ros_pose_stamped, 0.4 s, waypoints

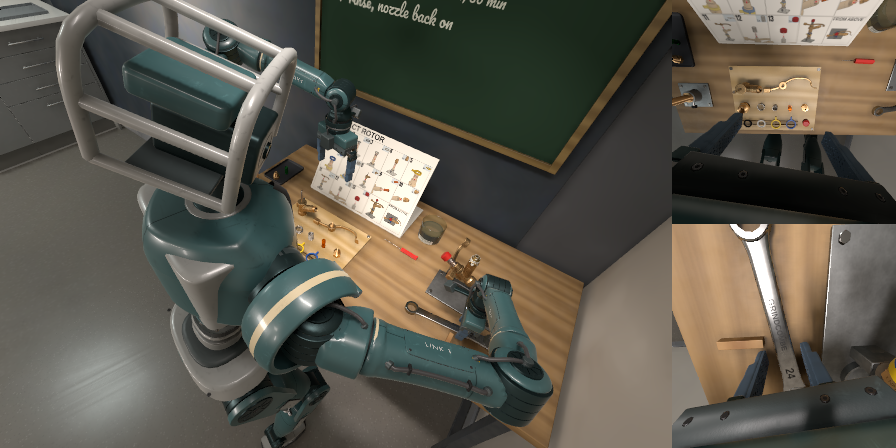R 490 -347 24, 0 0 -100, 91 42 1, 45. L 407 160 302, -1 0 -100, 4 -100 -1, 110. Base. Camera -73 -396 850, 46 50 -73, 78 -62 7
right_pose: {position: {x: 0.4903, y: -0.3472, z: 0.0239}, orientation: {x: 0.536, y: 0.844, z: 0.003, w: 0.001}}
right_gripper: {position: 0.0449}
left_pose: {position: {x: 0.4072, y: 0.1596, z: 0.3016}, orientation: {x: -1.000, y: -0.021, z: 0.003, w: 0.002}}
left_gripper: {position: 0.1100}
base: {forward: 0.0000, left: 0.0000, turn_left: 0.000}

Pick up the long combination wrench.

right_pose: {position: {x: 0.4907, y: -0.3478, z: 0.0106}, orientation: {x: 0.536, y: 0.844, z: 0.003, w: 0.002}}
left_pose: {position: {x: 0.4072, y: 0.1596, z: 0.3018}, orientation: {x: -1.000, y: -0.021, z: 0.003, w: 0.002}}
base: {forward: -0.0002, left: 0.0001, turn_left: 0.000}
